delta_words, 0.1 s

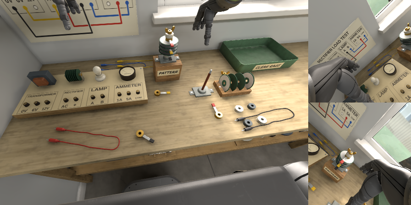R 153 205 424, 0 100 0, -15 0 99, 81, tips 13 -10 103, 18 89 104, 3 90 105, -11 90 102, -24 88 86. L -212 135 371, 0 100 0, 15 0 -99, 81, tips 13 10 103, 18 -89 104, 3 -90 105, -11 -90 102, -24 -88 86. Base. Camera 483, 0 81 59, 100 0 0

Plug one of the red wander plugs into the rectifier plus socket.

L right 0
